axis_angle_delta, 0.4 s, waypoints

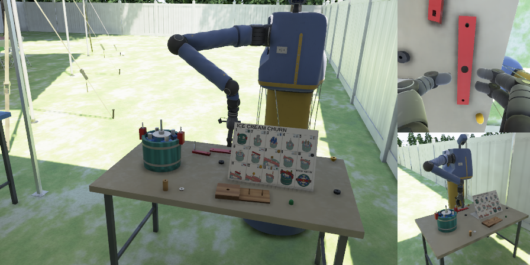R 526 -260 58, 0 -1 -100, -100 -9 1, 48, tips 0 -36 158, 15 35 160, -15 34 160. Base. Camera 2351 190 822, -88 -32 -35, -34 94 1

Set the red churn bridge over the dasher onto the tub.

position: -0.3 0.2 -5.9; rotation: 0.43 -0.22 0.88 0.9; gripper: 4.8; thumb: 0.0 0.0 0.0; index: 0.0 0.0 -0.1; middle: 0.0 0.0 0.0
